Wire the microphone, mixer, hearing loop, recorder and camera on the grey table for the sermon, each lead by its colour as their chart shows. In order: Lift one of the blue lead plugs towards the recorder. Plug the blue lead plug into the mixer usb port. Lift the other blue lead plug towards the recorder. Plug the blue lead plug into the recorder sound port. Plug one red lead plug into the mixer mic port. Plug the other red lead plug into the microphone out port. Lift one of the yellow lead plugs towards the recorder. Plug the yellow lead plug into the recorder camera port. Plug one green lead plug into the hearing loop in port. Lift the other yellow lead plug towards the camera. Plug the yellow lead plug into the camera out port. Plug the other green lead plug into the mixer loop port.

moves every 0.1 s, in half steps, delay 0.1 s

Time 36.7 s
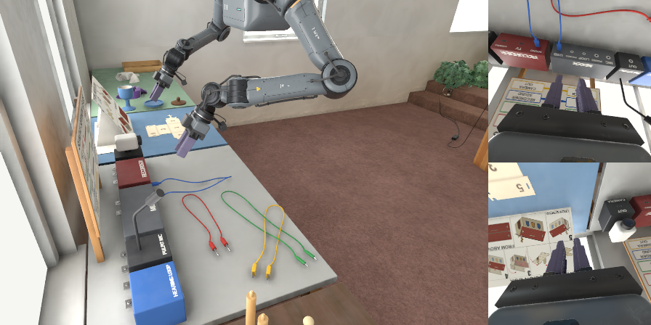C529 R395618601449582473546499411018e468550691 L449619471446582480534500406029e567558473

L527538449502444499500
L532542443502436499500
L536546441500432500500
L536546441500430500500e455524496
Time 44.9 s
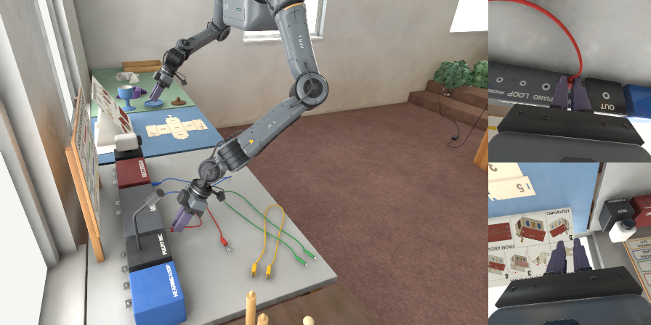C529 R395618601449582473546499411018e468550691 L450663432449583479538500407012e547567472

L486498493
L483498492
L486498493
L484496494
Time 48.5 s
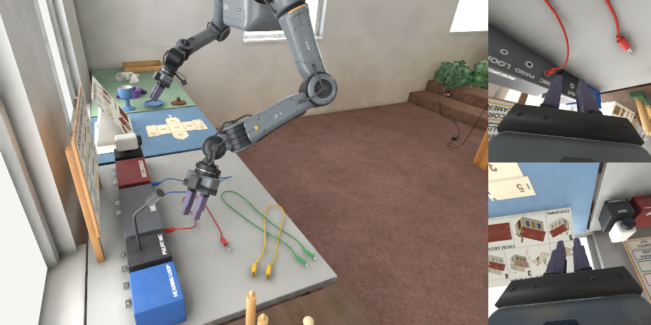C529 R395618601449582473546499411018e468551691 L463652432472584453586501450030e557570486

L548502507499432498500e469514508
L545502507499432498500e462514501
L546504508500432500500e456512495
L543506508500434500500e455510489
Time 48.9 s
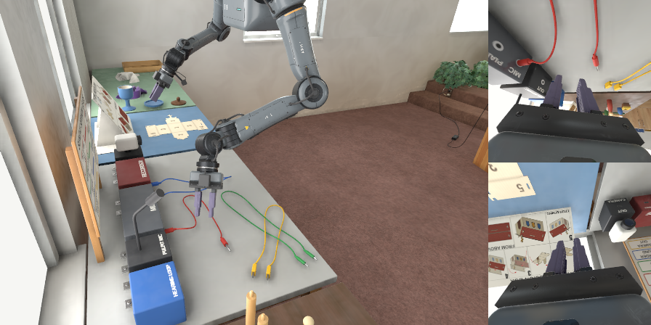C529 R395618601449582473546499411018e468551691 L473652433499584445600500498030e551573489

L542516502499442498500e455512493
L536528496499454498500
L526536492499470498500
L518540491499482498500
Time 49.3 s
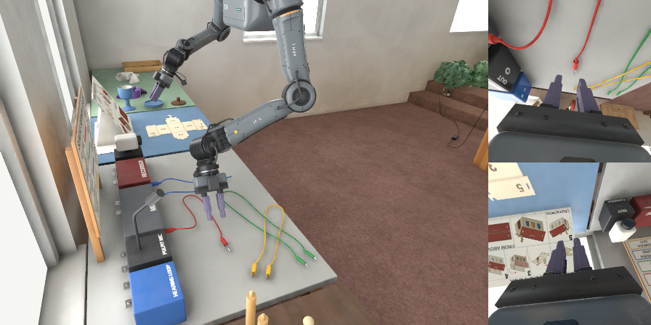C529 R395618601449582473546499411018e468551691 L482656434522584450591501540030e542576489

L512534490
L506526491500498500500
L502514496
hold
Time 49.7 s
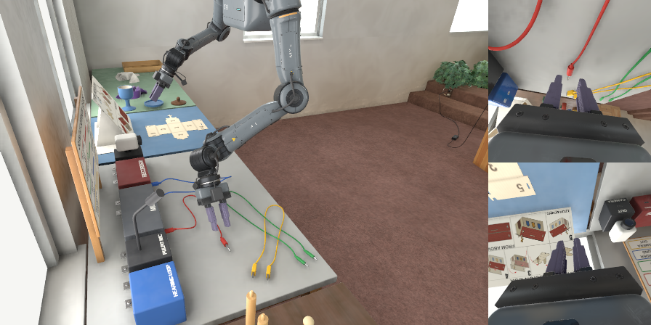C529 R395618601449582473546499411018e468551691 L485663432526583452588500548030e538578493

hold
hold
L501506497
L504512495
L505520492
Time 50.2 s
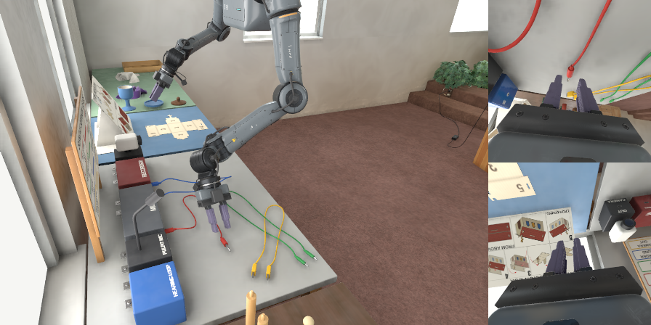C529 R395618601449582473546499411018e468551691 L485664432526583451588500548030e537578493

L505528492
L503528491
L505524492
L503518493
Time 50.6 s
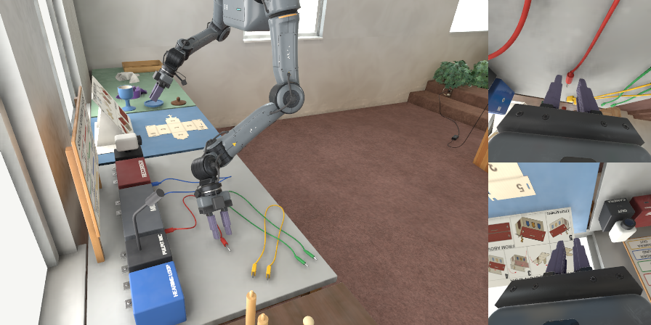C529 R395618601449582473546499411018e468551691 L486669430526583451588500548030e534578495

L502512496
L502506499
hold
hold
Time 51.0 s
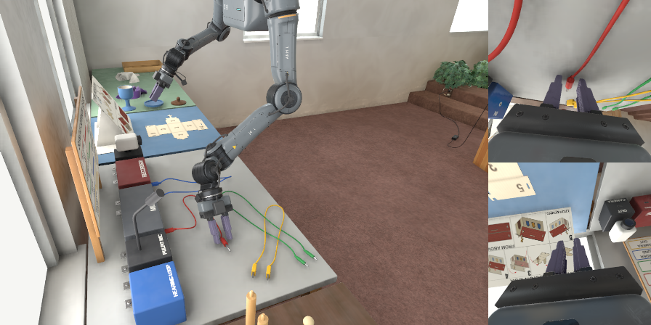C529 R395618601449582473546499411018e468551691 L487672429526583452588500548030e533579495

L500500500500498500470
hold
hold
hold
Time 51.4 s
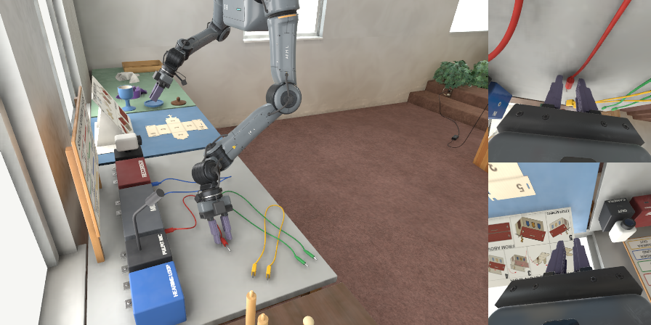C529 R395618601449582473546499411018e468551691 L487672429527583452587500548021e533579495

hold
hold
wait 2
L500488500
L500476500
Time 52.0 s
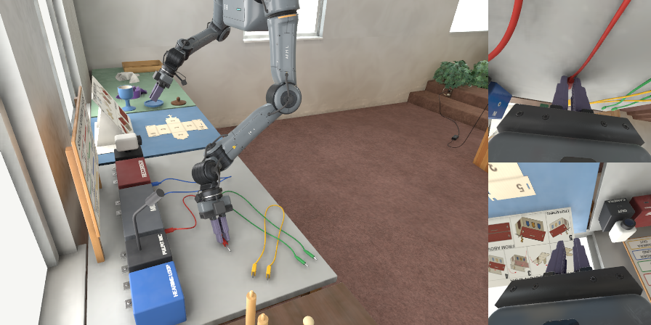C529 R395618601449582473546499411018e468551691 L487672429527583452587500548012e533579495

L501460497502504499500
L498448497500508500500
L496446493500516500500
L493450490500528500500e552484481
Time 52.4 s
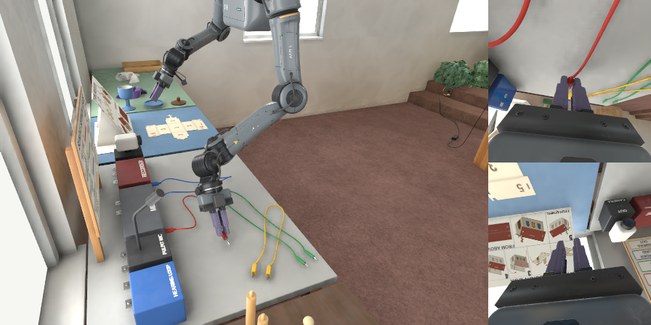C529 R395618601449582473546499411018e468551691 L487664429525584451589500546012e538578494

L487464484500544500500e557482489
L484480479500554500500e556482502
L481490479500562500500e554482506
L480494480500566500500e553480501
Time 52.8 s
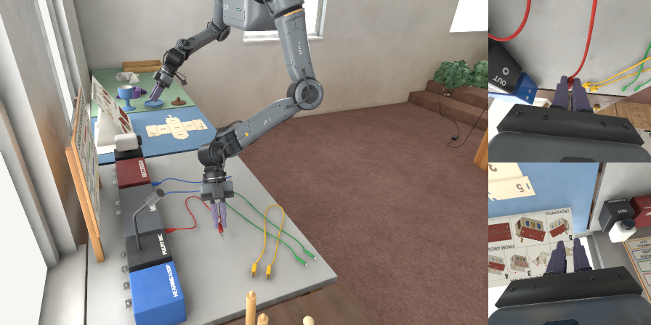C529 R395618601449582473546499411018e468550691 L485656426513584447597500523012e550574491

L480496480501566502500e548478493
L480496480501566502500e543474482
L481494482501568502500e537472469
L482494483501568502500e531468456
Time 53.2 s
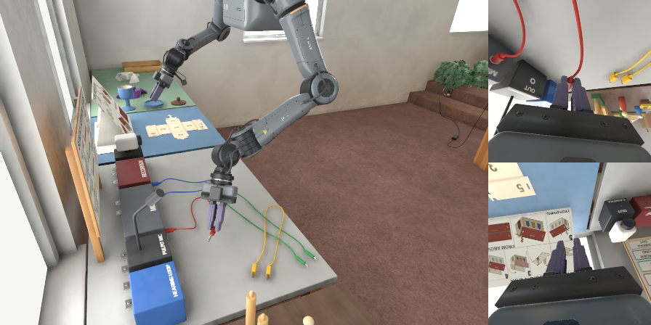C529 R395618602449582473546499411018e468550691 L480655421483584448595499468012e560569489

L483496485501566502500e521466444
L481498486501566502500
L480502484501562502500
L477508484501554502500
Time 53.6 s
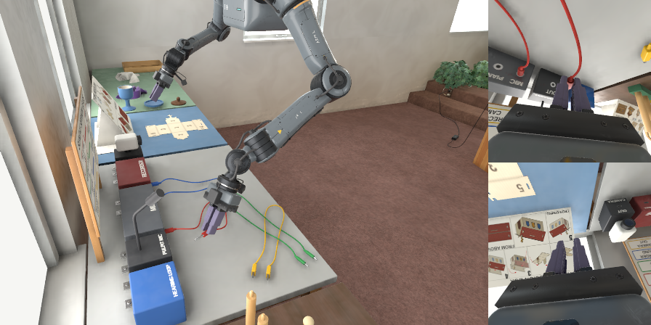C529 R395618601449582473546499411018e468550691 L475654418460583462568500426012e565562478

L470520484502542499500
L465528482502528499500
L465532482500514500500
L469532485500506500500
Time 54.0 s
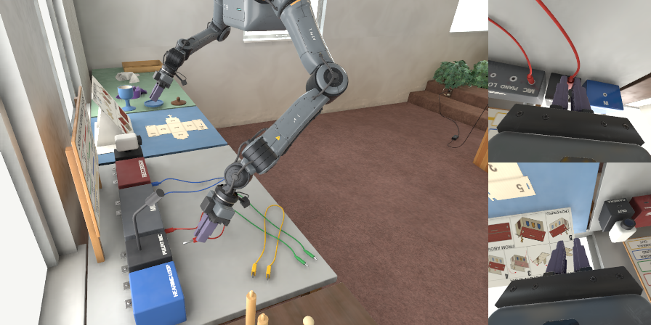C529 R395618601449582473546499411018e468550691 L469658414450584478540500408012e557560467

L476522492
L484512494
hold
hold
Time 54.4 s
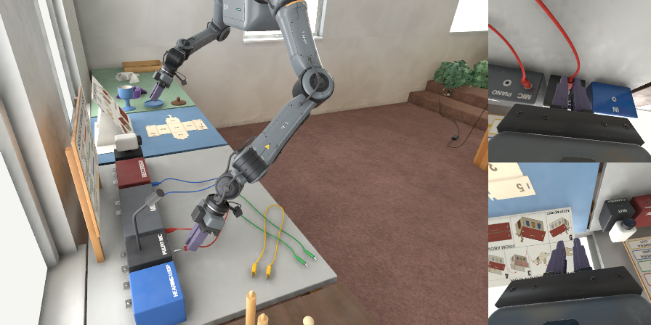C529 R395618601449582473546499411018e468550691 L464663412449584480538500407012e548562466

hold
L493500497
L487500494
L484500494
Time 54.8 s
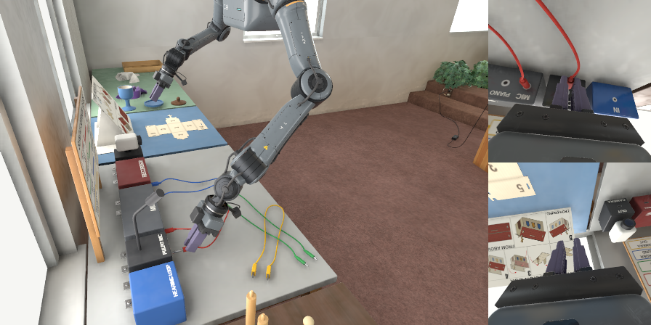C529 R395618601449582473546499411018e468550691 L463663411449584479538500407012e547563465

L487500494
L492500495
hold
hold
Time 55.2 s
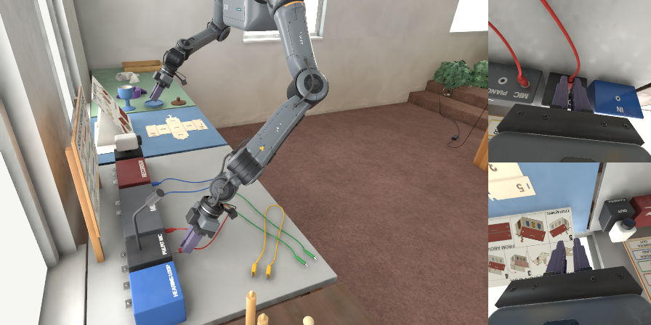C529 R395618601449582473546499411018e468550691 L460663411449584480538500407012e545563465

hold
L499500498
L495500496
L492498495
L490498495
L490498495
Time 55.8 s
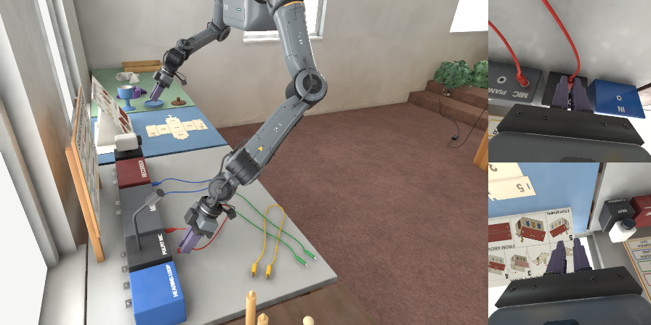C529 R395618602449582473546499411018e468550691 L459663410449584480538500407012e544563464

L487498494
L486498493
L483498492
L486498493
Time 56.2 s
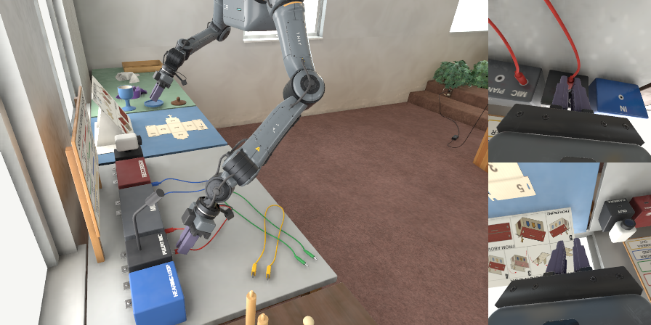C529 R395618602449582473546499411018e468550691 L457663409449584480538500407012e542563464

L483496492
L479496490
L476494489
L472492487
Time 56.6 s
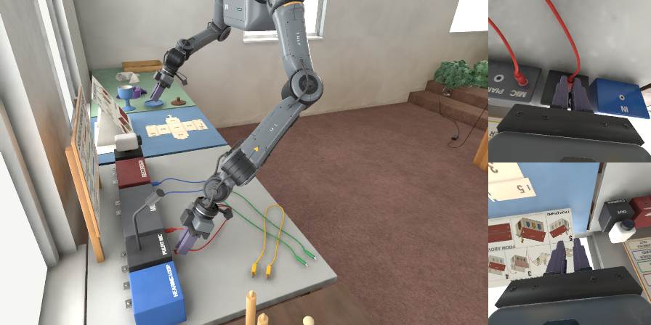C529 R396618602449582473546499411018e468550691 L457663409450585480538500407012e540563463

L469492485
L466490484
L492496495499500503500
L492496495496500505500
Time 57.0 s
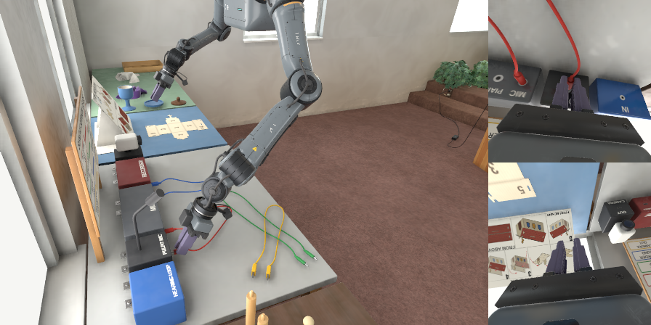C529 R396618602449582473546499411018e468550691 L457663409452586481538500407012e539563463

hold
hold
hold
hold
L490494495499500506500
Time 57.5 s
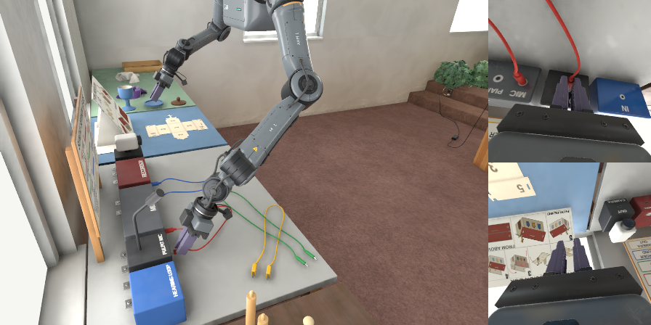C529 R396618602449582473546499411018e468550691 L457663409451585480537500407012e540563463

L486492493
L483492492
L479490490
L473490489
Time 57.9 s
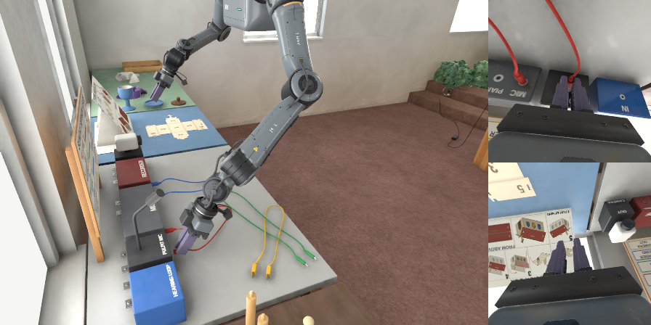C529 R396618602449582473546499411018e468550691 L457663409450585480537500407012e540563463

L470488486
L470488486
L472488487
L472486487
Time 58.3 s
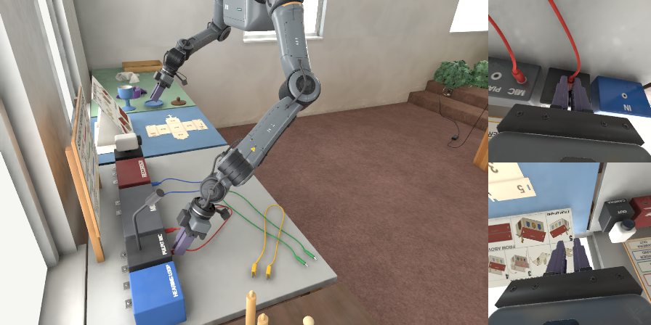C529 R396618602449582473546499411018e468551691 L455663409451585480538500407012e538564463

L473486489
hold
hold
hold
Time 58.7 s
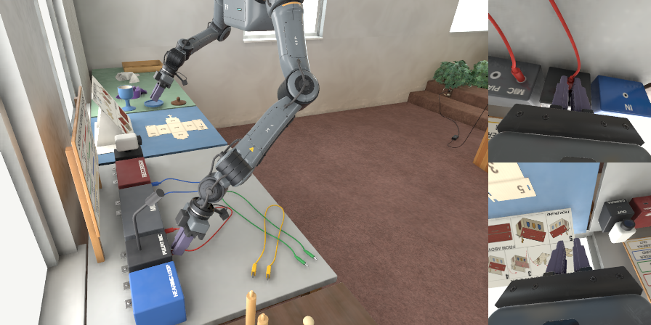C529 R396618602449582473546499411018e468551691 L455663408452585480538500407012e537563463

L483490492
L488494493497500507514
L490494495
hold
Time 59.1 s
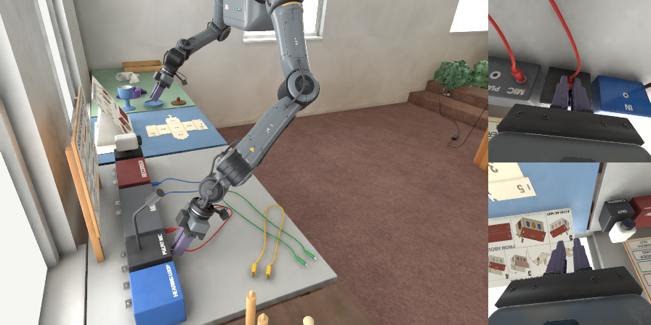C529 R396618602449582473546499411018e468550691 L455663408451585480538500407012e538564463

hold
hold
hold
hold
hold
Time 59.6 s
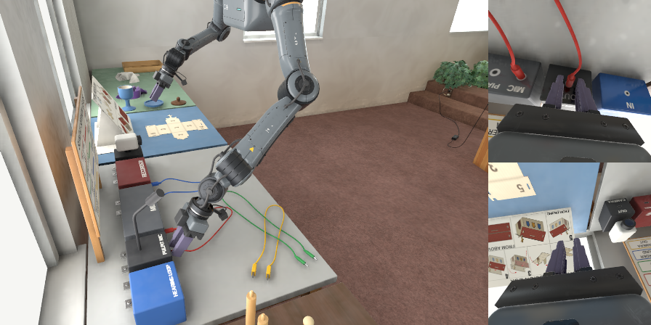C529 R395618602449582473546499411018e468550691 L453662408449584479538500407026e538564463

L503490498
L508480502
L521470503502496499500
L535464506503492498500
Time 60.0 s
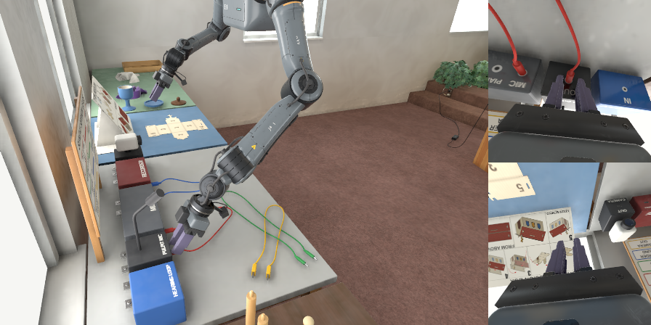C529 R395618601449582473546499411018e468550691 L455659408449584479538500408026e540563463

L551464498508482495500
L568470491512470490500
L583484484517458486500
L594498479521450484500
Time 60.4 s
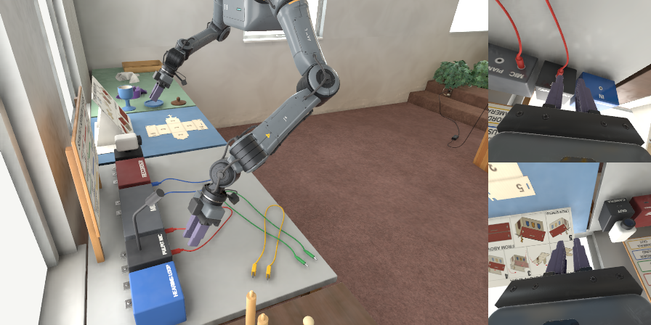C529 R395618601449582473546499411018e468550691 L465652407456587477551503414026e551560464

L599504476522446483500
L602504474523442480500
L601506475525442479500
L596510478524446482500
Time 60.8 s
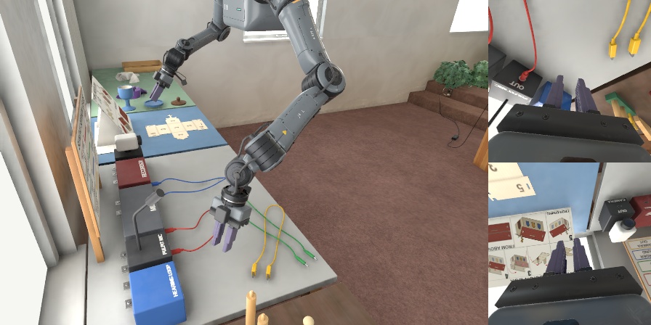C529 R395618601449582473546499411018e468550691 L489652401480596479584506447026e555559465

L583520481521452484500
L568530484517460486500
L544538490511474491500
L526540492506484494500
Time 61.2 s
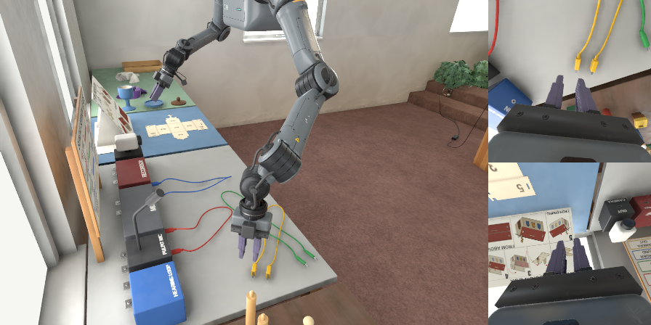C529 R395618601449582473546499411018e468550691 L505656397495599489597502476026e550559462

L512536497
L503524498
L500512500
hold
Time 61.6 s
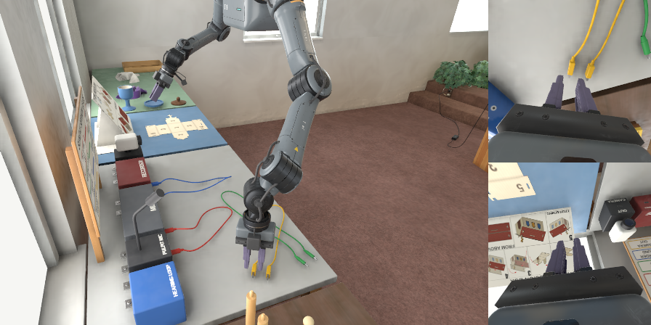C529 R395618601449582473546499411018e468550691 L509664396498600491598500483026e545560461

hold
hold
L500508500502500499500
L500514500
L497520499
